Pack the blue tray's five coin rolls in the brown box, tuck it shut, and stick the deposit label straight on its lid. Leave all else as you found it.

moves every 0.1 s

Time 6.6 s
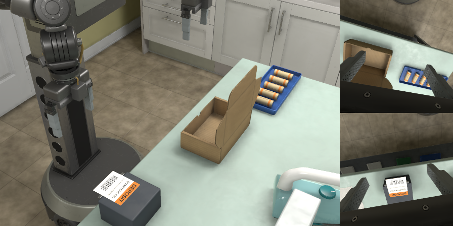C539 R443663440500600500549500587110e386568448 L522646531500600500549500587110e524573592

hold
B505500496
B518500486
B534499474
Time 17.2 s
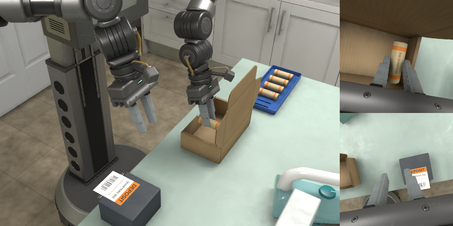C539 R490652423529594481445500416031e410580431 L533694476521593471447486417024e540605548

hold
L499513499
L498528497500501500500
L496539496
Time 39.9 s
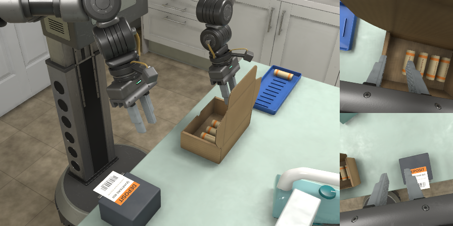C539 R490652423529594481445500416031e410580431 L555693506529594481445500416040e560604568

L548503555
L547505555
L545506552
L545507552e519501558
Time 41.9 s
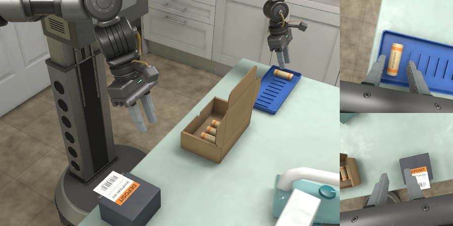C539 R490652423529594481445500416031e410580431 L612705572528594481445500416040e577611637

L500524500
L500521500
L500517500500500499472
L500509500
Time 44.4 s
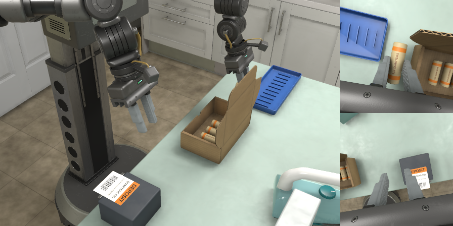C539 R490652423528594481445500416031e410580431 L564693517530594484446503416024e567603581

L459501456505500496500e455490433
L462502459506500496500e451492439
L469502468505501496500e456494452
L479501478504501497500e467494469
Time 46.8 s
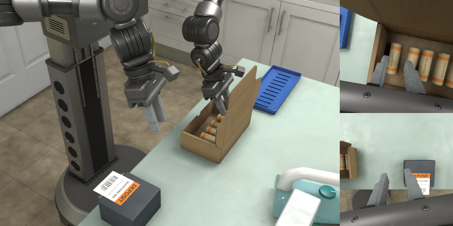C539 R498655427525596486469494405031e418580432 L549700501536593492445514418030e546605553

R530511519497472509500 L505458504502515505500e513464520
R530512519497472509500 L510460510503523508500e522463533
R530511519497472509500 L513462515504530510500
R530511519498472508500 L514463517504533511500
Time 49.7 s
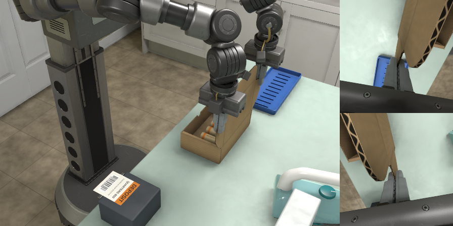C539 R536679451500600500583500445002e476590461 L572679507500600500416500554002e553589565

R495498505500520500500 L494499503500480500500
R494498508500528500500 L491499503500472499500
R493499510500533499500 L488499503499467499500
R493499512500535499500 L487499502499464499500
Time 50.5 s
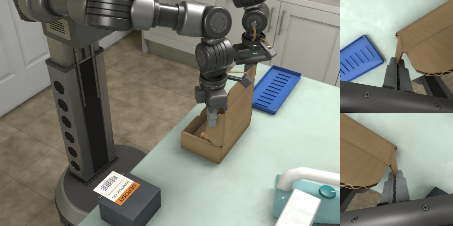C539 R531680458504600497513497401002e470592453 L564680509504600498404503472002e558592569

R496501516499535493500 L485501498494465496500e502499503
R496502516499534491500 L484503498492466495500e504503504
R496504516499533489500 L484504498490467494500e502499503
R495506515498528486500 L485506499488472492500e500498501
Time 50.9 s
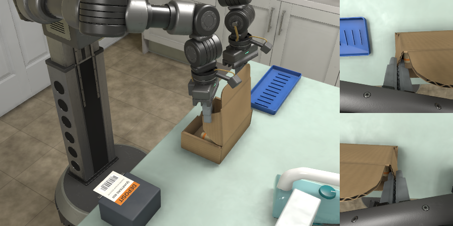C539 R529681464513599491464497407002e466594449 L558681508513599491429503430002e559592570

R494508514496521484500 L486508501487479489500
R491510511493512483500 L487510504487487486500
R490512509491506483500 L488512506488494485500
R490513508490502483500 L489513507489498484500
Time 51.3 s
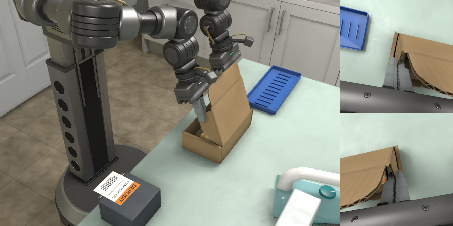C539 R526685468534591478446500416002e462599445 L553685509534591478445500416002e558593569

R490513507489500483500 L490513506489499483500e482503476
R490513506490500485500 L491512506490500485500e475499471
R492511505492500488512 L492511505492500487500e474501471
R495507504495500493500 L495506503495500492500e483505481
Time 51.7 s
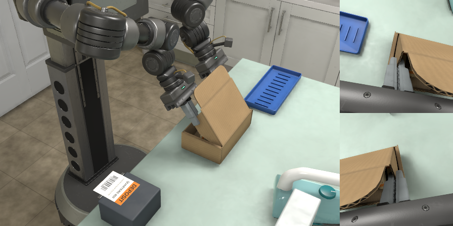C539 R523690470552578466445500416002e465605446 L550690511552579466446500416002e549595558

hold
hold
R499499500
R494493503e502485504
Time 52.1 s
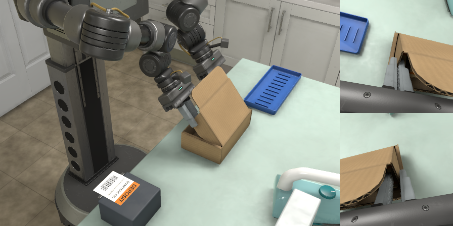C539 R523691471555575464445500416014e466606447 L549691511555576465446500416002e548595557

R489487504e504474508
R483485498e495475501
R479487489500500500520e482483489
R479493481e474493481 L500500500
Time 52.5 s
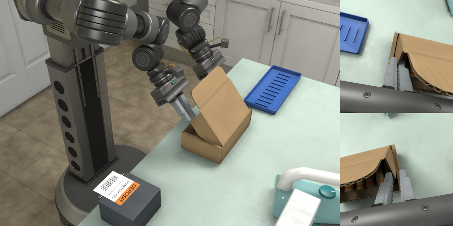C539 R517686471555575464445500416014e464597447 L549691511555576464446500416002e548595557

R483497479502500499500
R491499488511500497500
R499497499522501494500
R502494504533501491500
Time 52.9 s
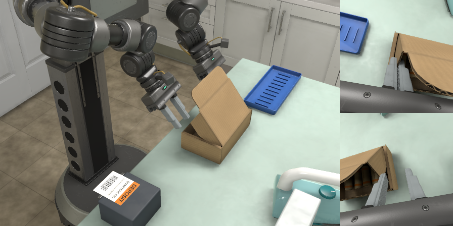C539 R512685465557577471445509417034e445601434 L549691511555576464446500416002e548595557

R504491506540500489500
R504488506542500487500e418538478
R505486506542500487500e434532489
R505485506543500487500e448530496
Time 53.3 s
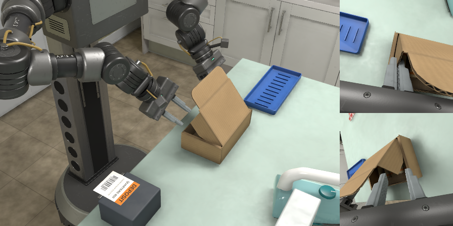C539 R514681468569570517450563441034e414615425 L549691511555576465446500416002e548595557

R504485505543499489500
R502485504543496495500
R500487505542492502500
R499487506541488507500
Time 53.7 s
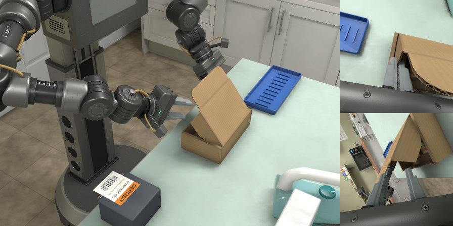C539 R514675469572543555457589486034e404625425 L549691511555576465446500416002e548595557

R499487506540486508500
R498485505540485509500
R498485503540486509500
R499486503538487508500
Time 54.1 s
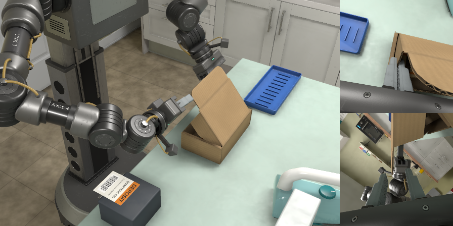C539 R514669471555511583445579526034e411636426 L549691511555576465446500416002e548595557

R502490505533488507500
R509496510522492505500
R516503515510496502500
R518506516
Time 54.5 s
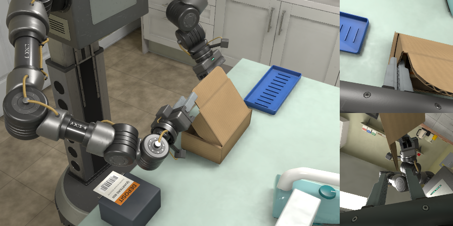C539 R517668474545487589435564542034e419649431 L549691511555576465446500416002e548595557

R516507514500500500466
R509505508
R503502503
hold
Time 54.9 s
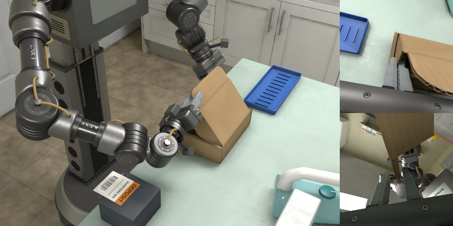C539 R521669478544487589435564542017e424651433 L549691511555576465446500416002e548595557

hold
hold
L500500500
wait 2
L500500500499500499512
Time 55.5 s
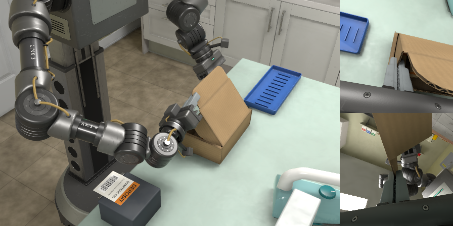C539 R521670478544487589435563542002e424651433 L549691511555576465446500416002e548595557

hold
hold
hold
L497496502e496493498
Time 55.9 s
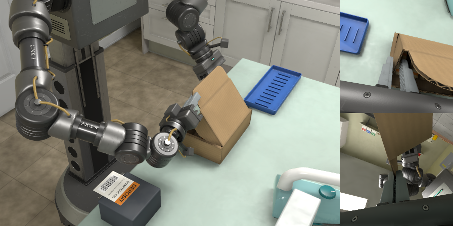C539 R522669478544487589435564542002e424651433 L549691511555575464446500416014e548596556

L492489505e488481495
L492484513e488474498
L498484522e497477506
R499502501497500495500 L507485528500497502500e509480517
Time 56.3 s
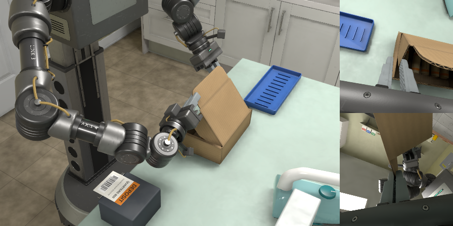C539 R521669478544487589436564541002e424651433 L547685518555575464446500416014e544587556

R497505503492500487500 L514484527499490507500
R494508504487500479500 L515480519498481512500
R493511505483500473500 L511473508497472517500
R494512504481500470500 L504470498496467521500
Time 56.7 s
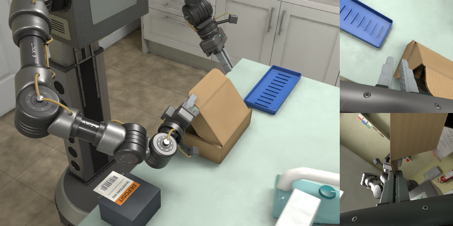C539 R519673479541491591459587527002e424648432 L552676524549584477474489404014e551579568

R495513504480500469500 L499471491495465523500
R496513503480500469500 L493480483494466523500
R498514502479500469500 L486491471493466524500e501504498
R499514501479500469500 L479500461493465524500
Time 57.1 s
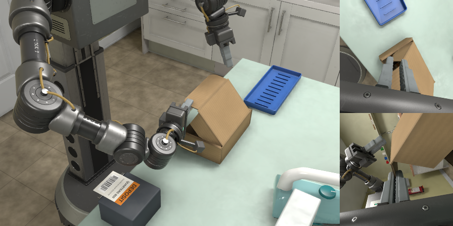C539 R517678480539500592501600500002e426643431 L548669515527596488528480406014e553575573

R500514501479500469500 L475505456494465524500
R501514500480500469500 L475506455495465523540
R502513499480500469500e510486499 L476506456497465522540
R503512499480500471500e509486499 L479510463499470519540
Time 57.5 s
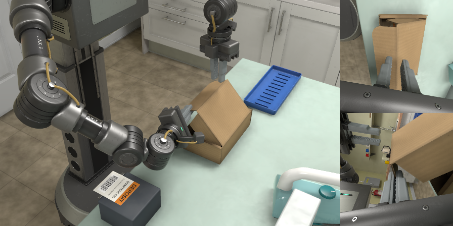C539 R518684480541508591542587473002e429639430 L538671497500599490574493433025e551585564

R503510498482500474500e508490500 L484518473500478514540
R502507499487500481500 L491525485499488508532
L496528494499495504500
L500526499
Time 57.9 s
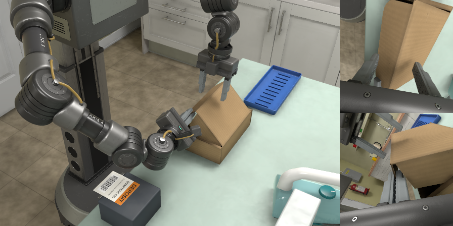C539 R519686480544512589559571462002e431636430 L534681492491599489584502446064e550596558

L500521501500500500495
R500500501499499500510 L499513501
L500505500
hold
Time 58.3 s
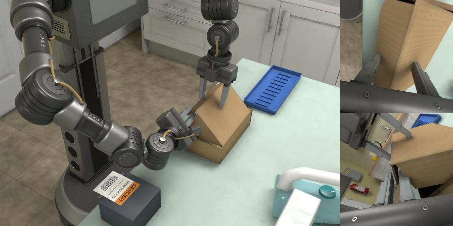C539 R518686480543512589559571462012e431636430 L535686492491599489584501446060e550600558

hold
R497500495500500500500
R492500487
R488497481
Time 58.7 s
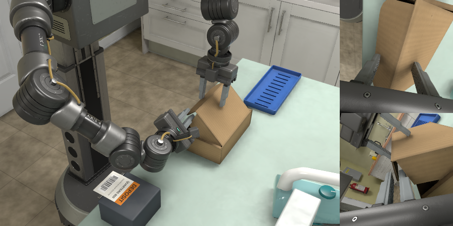C539 R517686478543512589559571462012e430636430 L534686492491599489584501446060e550600558

R486491478
R487485481 L500502500498500498500
R491481486 L502502499496500494500
R495484493 L503503498494500491497
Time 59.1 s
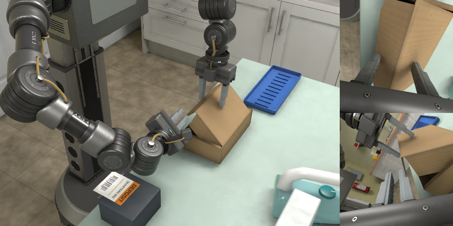C539 R512680470544512589559571461012e424632428 L535686492496599486584495446059e551600558

R498491496 L505503497493500489500
L505503497492500489491
L505503497493500490500e500495501
L504502498496501493500e499496500
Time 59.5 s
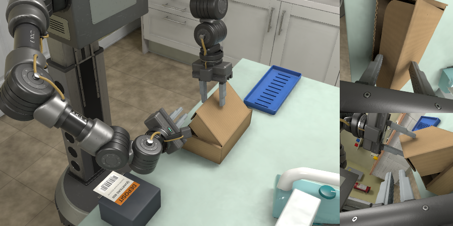C539 R511678469543512589559571462012e423631427 L536687491510597477582479447051e552599559

Le498499498
hold
L501500500500500500500
hold
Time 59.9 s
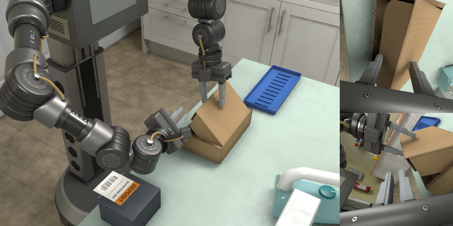C539 R511678469543512589559571462012e423631427 L536687491510597477582478446051e551598559

hold
hold
hold
L503501499499500499500
L504502498498500498491
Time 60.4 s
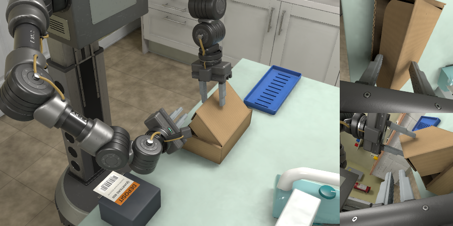C539 R511678469543512589559571462012e423631427 L536687491511596476582478447051e551598559

hold
L503502499
L502502499500500499500
hold
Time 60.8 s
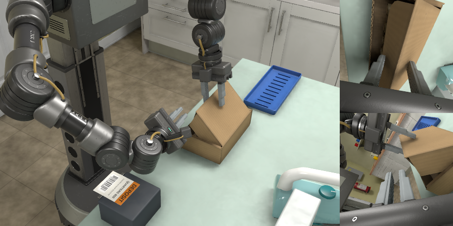C539 R511678469543512589559571462012e423631427 L536687490512596475581476447042e552599559

hold
R492500496502506503513 L500506501498500497503
R482500491504513507500 L497511502497500495500
R472499486505519510500 L495515504497500495500
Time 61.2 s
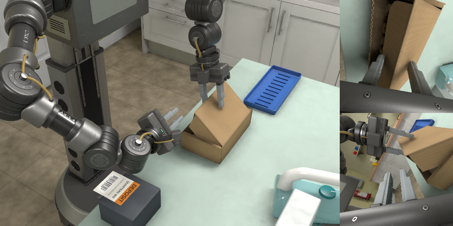C539 R507678467553512584550576458023e416630426 L536689491516595473580471448046e551599559

R467498484506522512500 L495515504498500497500
R465499482507524513500 L496516503
R465500481507525513500 L498515502
R466502481508525512500 L499514501503500503500
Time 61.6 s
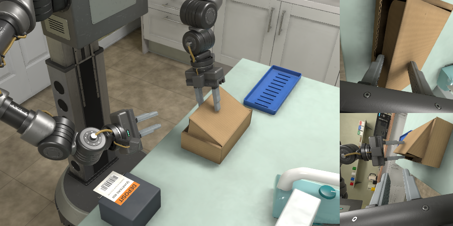C539 R492678460576517563520586453025e390625426 L534694492518594471580469449046e551603558

R466503480508524511500 L499513501505500507500
R466506479510524510500 L497511502506500510503
R466509478511524508500 L496510503507500511510
R467513478512525505500 L494511504507501510500
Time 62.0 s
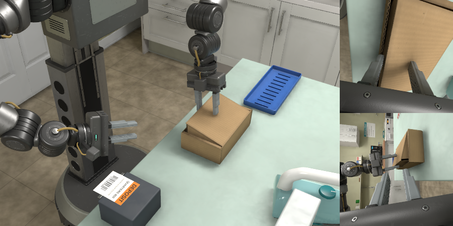C539 R478681451591520536494593464025e368624432 L532698493507598479583483447047e552606558

R468515477512524503500 L494511505506501509516
R468518477513525501500 L494510504505500508500
R468519477514525499500 L496508503504500506518
R467521476514525498500 L498507502503500504500
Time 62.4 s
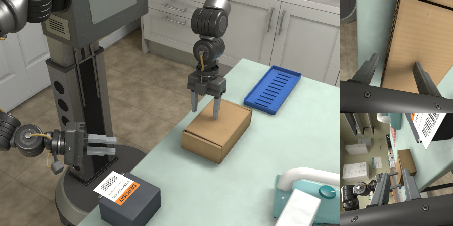C539 R466687443598518510484597484025e358625437 L530701494499599484584492446065e552609558

R468522475514525498500e497513504 L499507501502500503500
R472521475512523498500 L499506501
R476521475510519497500 L499504501
R489516476506512497500
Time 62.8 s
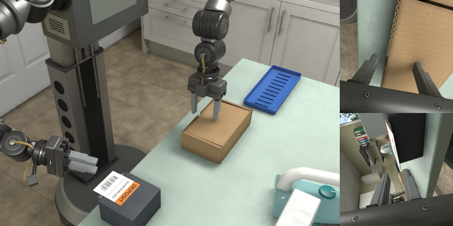C539 R453697432597515480486599507025e358631438 L530702494497599485584495446065e552611558

R500513480501505497500 L500502501
R504507488 L499496501
R502503496 L500488501e500489501
Re497501502 L504480498e500483502
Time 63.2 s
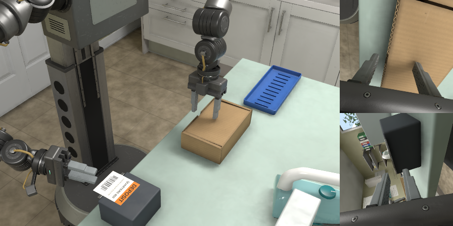C539 R454699427597513478488599508025e361634437 L530699494496599486584495446064e552609558

L508478496499500499460
L516482490498500497460
L523486485497500496460
L527489482497500495460
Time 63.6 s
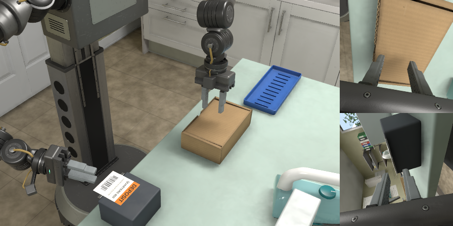C539 R454699427597513478488599508025e360635438 L537692490500599483584490446038e551604558

L527489483496500494460
L524490485496500495470
L519491488497500496500
L511495493
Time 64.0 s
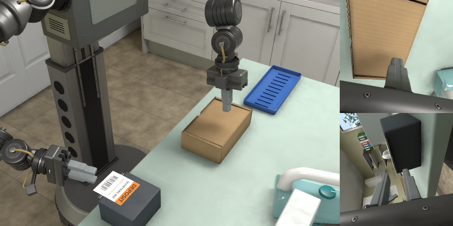C539 R454699427597513478488599507025e360635438 L546689485506598479583483447000e550602557

hold
L501500500500500499500
hold
hold
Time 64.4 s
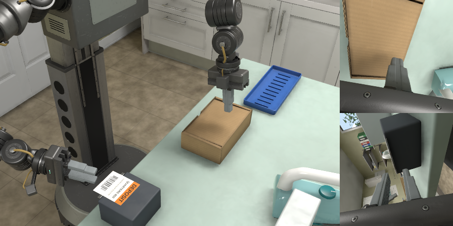C539 R454699427597513478488599507025e360635438 L547688484507597479583482447000e549602556

R506500496
R512500492
R515500490
R515500491
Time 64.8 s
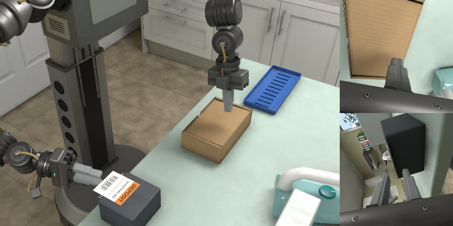C539 R458699424597513478488599507025e362636437 L547688484507597479583482447000e549602556

R514499491
R512499492500500500475
R507500495
hold
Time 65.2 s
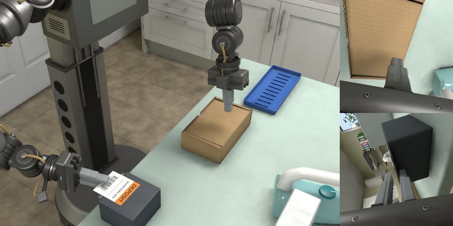C539 R462699422597513478488599507014e365637436 L547688484507597479583482447000e549602556

hold
R500500501
hold
R500501501
R500496501
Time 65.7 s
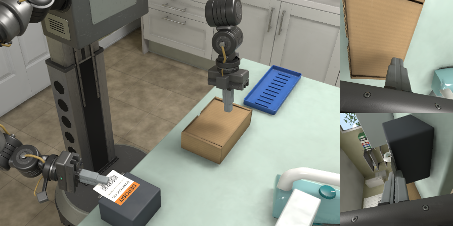C539 R463699421597512478489599507000e365637436 L547688484507597479583482447000e549602556

R501489501
R502482503
R503480508
R508478519
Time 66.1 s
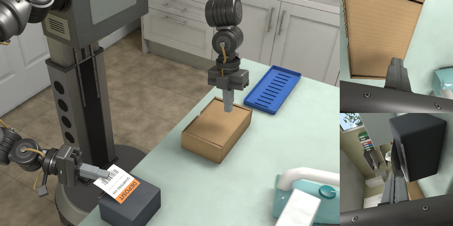C539 R463693423597513478488599507000e362633437 L547689484507597479583482447000e549602556

R516478529
R528485538
R538494542e527520491
R545499545e540530489
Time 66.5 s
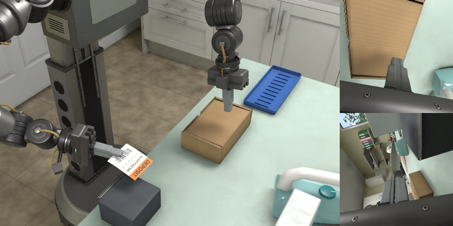C539 R474687437597513477488599507000e366635435 L546688484508597479583482447000e549602556

R546501545e546535491
R546502545e550540496
R546501546e553541500
R546501546e555543506
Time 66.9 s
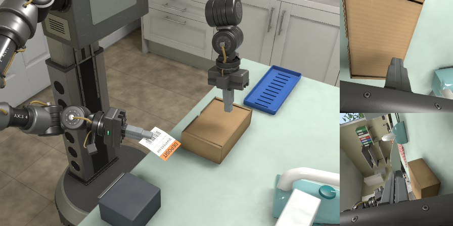C539 R492687455597513478488599507000e385651433 L547688484507597479583482447000e549601556

R547501546e558544512
R546501545e558542518
R546501545e559540524
R544503543e555536527
